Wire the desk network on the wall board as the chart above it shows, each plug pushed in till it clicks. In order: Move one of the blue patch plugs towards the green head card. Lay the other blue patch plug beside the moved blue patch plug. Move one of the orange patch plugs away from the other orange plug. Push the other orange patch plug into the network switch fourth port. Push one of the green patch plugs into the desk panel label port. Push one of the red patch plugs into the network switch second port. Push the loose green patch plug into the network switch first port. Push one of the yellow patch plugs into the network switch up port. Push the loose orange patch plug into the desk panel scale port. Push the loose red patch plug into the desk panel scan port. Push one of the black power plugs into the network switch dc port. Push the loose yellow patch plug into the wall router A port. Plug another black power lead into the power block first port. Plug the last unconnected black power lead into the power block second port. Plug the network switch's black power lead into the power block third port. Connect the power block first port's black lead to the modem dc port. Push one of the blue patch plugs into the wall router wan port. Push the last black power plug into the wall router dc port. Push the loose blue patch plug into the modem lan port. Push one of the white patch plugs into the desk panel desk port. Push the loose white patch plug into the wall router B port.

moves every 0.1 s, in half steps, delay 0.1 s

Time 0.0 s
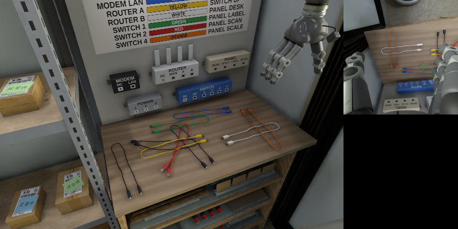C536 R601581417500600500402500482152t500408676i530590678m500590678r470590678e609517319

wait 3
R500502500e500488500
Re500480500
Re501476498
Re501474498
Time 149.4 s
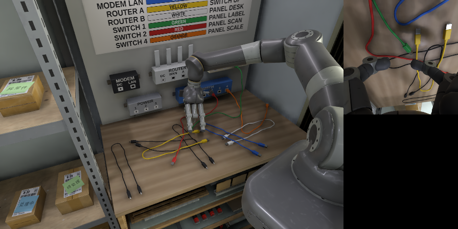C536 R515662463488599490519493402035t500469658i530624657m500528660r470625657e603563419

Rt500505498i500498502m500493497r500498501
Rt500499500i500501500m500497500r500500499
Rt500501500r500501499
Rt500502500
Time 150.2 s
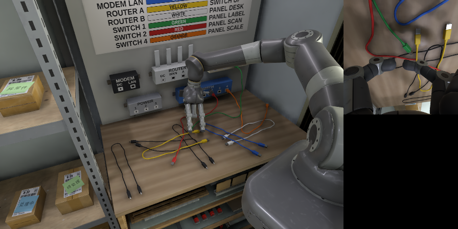C536 R515662463488599490519493402006t500481655i530622659m500510655r470621660e603563419

R507510483501488498500t500497503
R513518473501482496500
R515522465503478497500
R516522461504476495500
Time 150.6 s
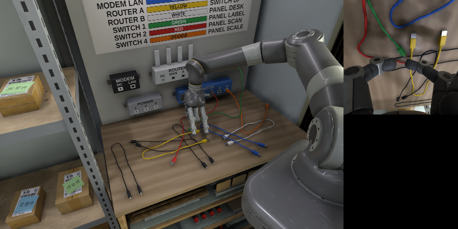C536 R517665458491599490529493405017t500479658i530624657m500519660r470624657e604562419

R516522461504478495500e511500497
R511524470503482497500
R506524481501486498500
R500518492501492498500
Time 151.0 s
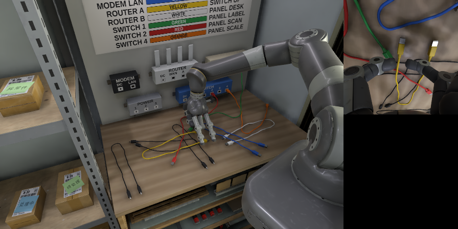C536 R521670451495600492544495410017t500479658i530625657m500519660r470625657e607562418

R498514499
R495510503
R494506505
R494504505
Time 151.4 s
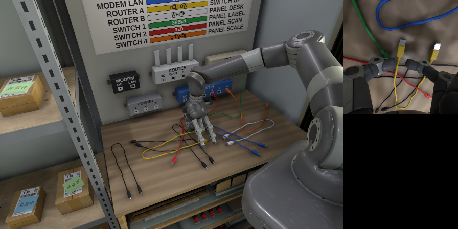C536 R520673451496600492546495411017t500479658i530625657m500519660r470625657e605564419

R494502505
R492502504
R492502506t500499501
R492502506
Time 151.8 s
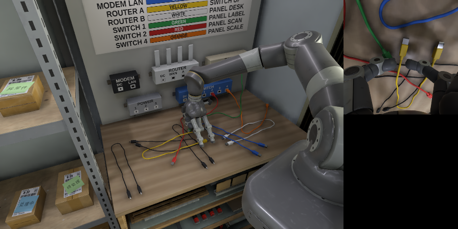C536 R519673452496600492546495411017t500479657i530625657m500519660r470625657e604564419

R492502506t500498501
R492502506
R492502506t500499500
R492504506
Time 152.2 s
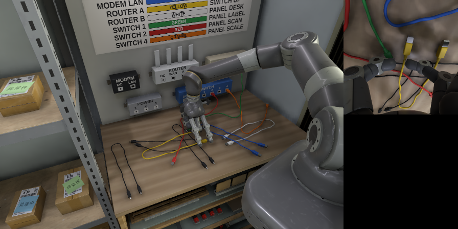C536 R517673453496600492546495411018t500478658i530625657m500519660r470625657e602565420

R492504506
R492504504
R494504505t500501500
Rt500500501
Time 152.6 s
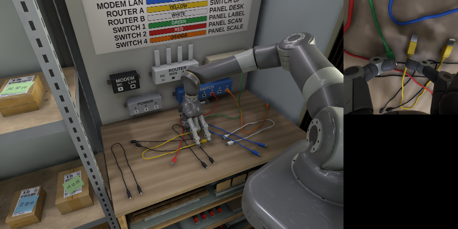C536 R515674454496600492546495411018t500478657i530625657m500519660r470625657e599565420

Rt500500501
hold
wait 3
R501500498t500499502
R500498500
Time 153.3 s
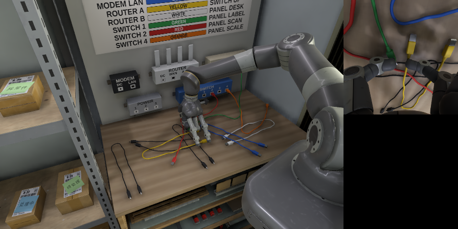C536 R515674455496600492546495411017t500479657i530625657m500519660r470625657e599565420

R504498508498500499500
R507500517t500499501e504510499
R508502521497500501500e502512501
R504500520e497510501
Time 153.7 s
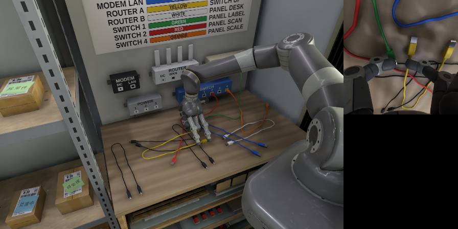C536 R516674456496600492546494411018t500478659i530625657m500519660r470625657e599566420

R499502516496500501500t500500499e491508501
R498504514e489510503
R498506512e491506501
R498508508497500501500
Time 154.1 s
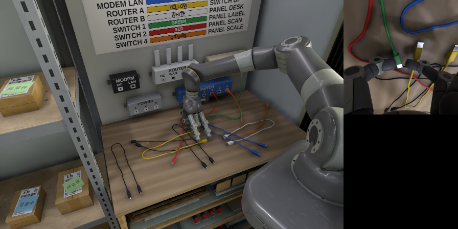C536 R516674460495599489546492411017t500479658i530625657m500519660r470625657e598568421

R498510508
R497514510497500501500t500497502
R497514510t500496504
R498512508
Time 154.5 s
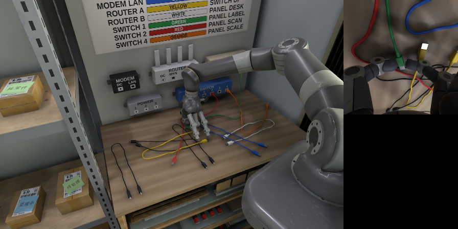C536 R515675462494599487546491412014t500482654i530625657m500519660r470625657e596570421

R499514504t500494506
R503516499t500494506
Rt500499501
R501504498
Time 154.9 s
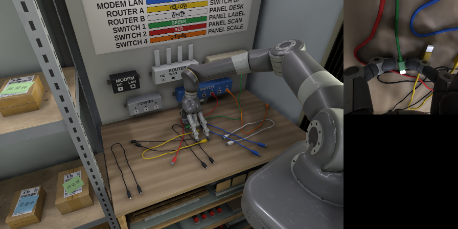C536 R515677463494599487546491412018t500478658i530625657m500519660r470625657e595571421

hold
hold
hold
Rt500501501m500498500
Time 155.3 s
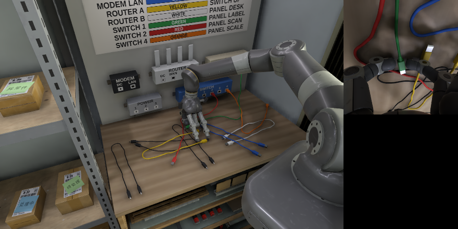C536 R515677463494599487546491412018t500478658i530625657m500519660r470625657e595571421

Rt500505500m500495500
Rm500495500
Rm500495500
Rt500500499m500498499
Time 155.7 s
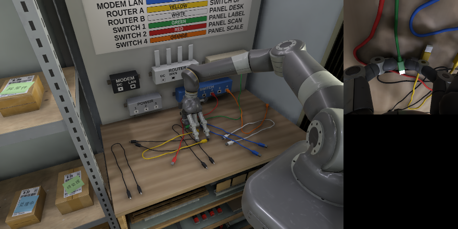C536 R515677463494599487546491412012t500481658i530625657m500517660r470625657e595571421

Rt500507495i500497503m500485491r500496504
Rt500515490i500495505m500474482r500494505
Rt500519487i500493506m500470478r500493506
Rt500518488i500492506m500472481r500492506
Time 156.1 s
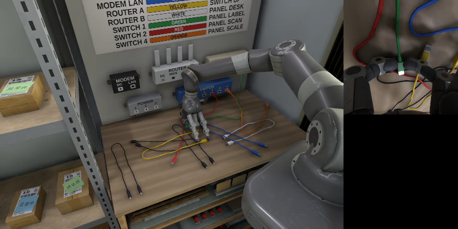C536 R515677463494599486546490412008t500482657i530623659m500514658r470622659e595571421

R500498500t500519489i500492506m500471482r500492506
R500490500i500492506r500492506
R500470500t500517490i500492505m500474484r500492505
R500450500t500513492i500492505m500478487r500492505
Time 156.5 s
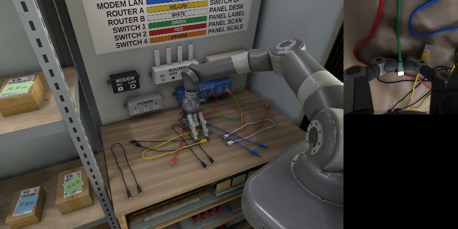C536 R515676463495599487546491412007t500483657i530613666m500514658r470613666e595570421

R500448500t500510494i500492505m500483491r500492505e509470497
R500460500t500508496i500492505m500487494r500492505e507482498
R500478500i500492505r500492504
R500492500i500492504r500493504
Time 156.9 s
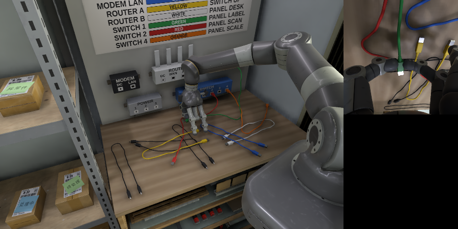C536 R515666463494599487546491412008t500483657i530603672m500514659r470603672e597564421

hold
Ri500498501r500496502
Ri500498501r500498500
hold
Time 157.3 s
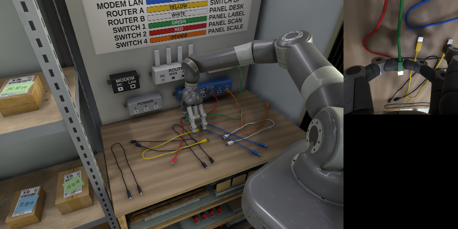C536 R515665463494599487546491412008t500483657i530596676m500514659r470595676e597564421

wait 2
Ri500512493r500511495
Ri500519489r500519489
Ri500519488r500519488
Ri500518487r500518487
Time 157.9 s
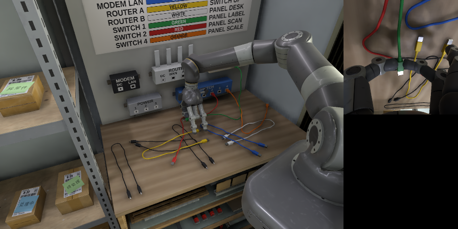C536 R515665463494599487546491412008t500483657i530604671m500514659r470604671e597564421

Ri500515488r500513490
Rr500509493
Rr500506495
hold
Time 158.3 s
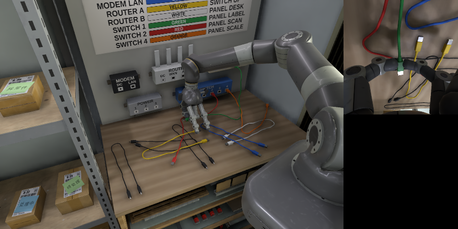C536 R515665463494599487546491412008t500483657i530624657m500514659r470623658e597564421

hold
R507490504500510500500
R515482511500520500500
R526470518501534503500
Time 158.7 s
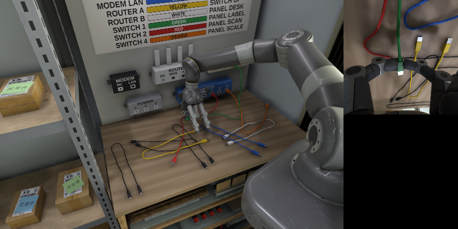C536 R516664464494599487541491409008t500483657i530626656m500514659r470626656e597563420

R537462524501548504500e550484488
R545462529503558505500e559488485
R547470531503564503500e555490484
R549484532503566503500e551496484
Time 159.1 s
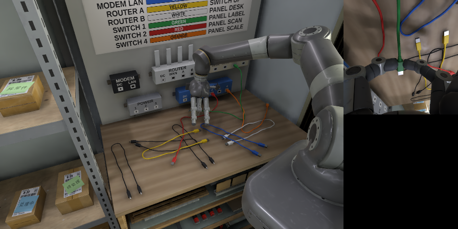C536 R524656470487599493503494400008t500483657i530626656m500514659r470626655e607560418

R548494534503564503500e547496483
R548498534503564503500e540500485
R548500534504566501500e536500486
R548506534504566499500e531502487
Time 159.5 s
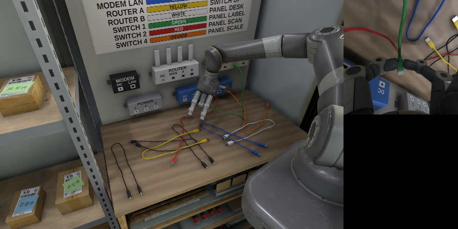C536 R535654478484599503454496412008t500483657i530626656m500514659r470626655e618559414

R548512534504564499500
R544516535504560499500
R539518537504556499500
R522518543504542499500e492516506
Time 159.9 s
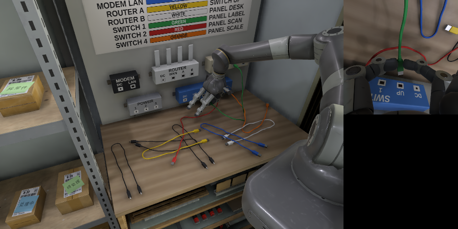C536 R545657486488598513417498444008t500483657i530626656m500514659r470626655e622559412

R506518548504526499500
R493516550503512499500
R486510546500504500500
R487506534
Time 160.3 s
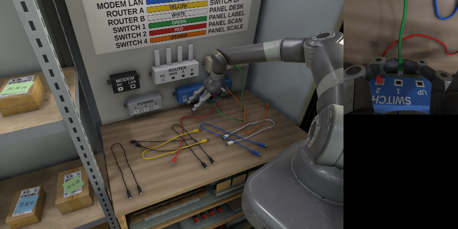C536 R546661496491598516409499459008t500483657i530626656m500514659r470626655e617563415

R491502522
R496502511
R499502504
R499500502
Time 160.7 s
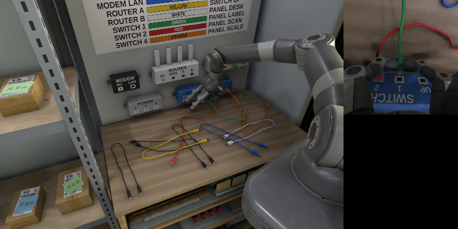C536 R545662500491598517408499460008t500483657i530626656m500514659r470626655e612565417

hold
hold
R499500502501500503500
R495498509496508513500
R491498514490516524500e516538497
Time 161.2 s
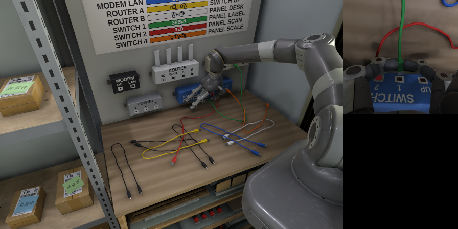C536 R545662501491598517408499460008t500483657i530626656m500514659r470626655e613565417

R493500517492512518500
R493502515
R493500515
R493500517
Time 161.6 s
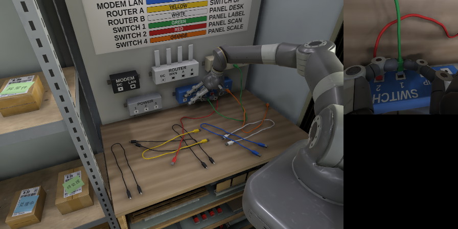C536 R543661503481597514406486468008t500483657i530626656m500514659r470625656e613570417

R494502519499502502500r500503498
R494502519501504503500r500503498
R494500519513508506500r500505496
R496498520526512510500r500507493
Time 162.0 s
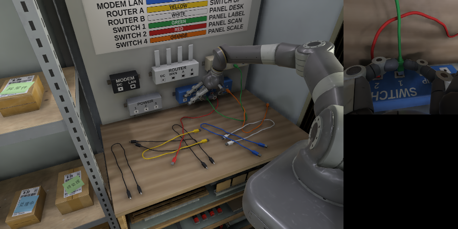C536 R542661504480597515407486465008t500483657i530626656m500515660r470624658e613571417

R496494520531514514500r500509491
R496492520531514516500e556516476
R497490518530514518500e551522476
R497492518528512517500
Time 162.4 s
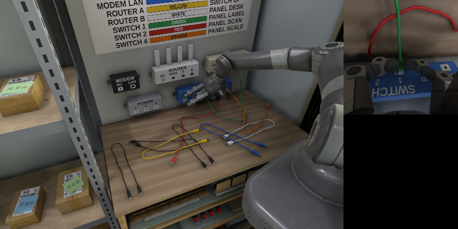C536 R542661505475589538407488465008t500483657i530626656m500515660r470627655e626571412

R497494518517508512500
R498496520r500494506
Rr500492508
Rr500491509
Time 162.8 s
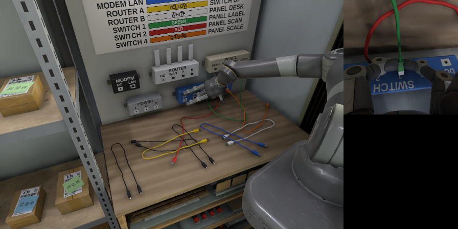C536 R541660506471581551407487467008t500484657i530626656m500515660r470631650e632574409

Rr500491509
Rr500492507
R500498519r500494506
R502498513
